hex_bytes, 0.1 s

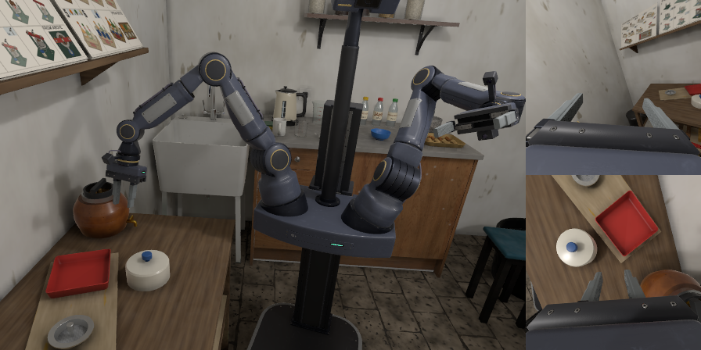R -403 552 983, -11 97 -24, -97 -5 25, 40. L 442 189 730, -76 7 -64, -56 41 72, 110. Base. Camera 756, 2 41 91, 100 -6 0

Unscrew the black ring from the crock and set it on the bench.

72F9227B083076A771A3E800800800800800800000800800800
